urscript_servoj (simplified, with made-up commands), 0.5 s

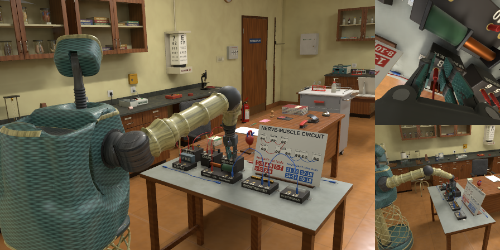R joints 110 27 37 68 -59 -48 29, 980 -299 115, 22 0 -98, 4 100 1, 22. Torso joints 680. Base. Camera -906 -936 817, 87 43 -24, 44 -90 -4
servoj([1.9199, 0.4670, 0.6432, 1.1951, -1.0269, -0.8453, 0.4996])
rq_move(206)
set_torso([0.680])
set_base([0.000, 0.000, 0.0000])

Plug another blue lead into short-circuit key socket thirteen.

servoj([1.9534, 0.4839, 0.6605, 1.2224, -1.0288, -0.8955, 0.4787])
set_base([0.000, 0.000, 0.0003])
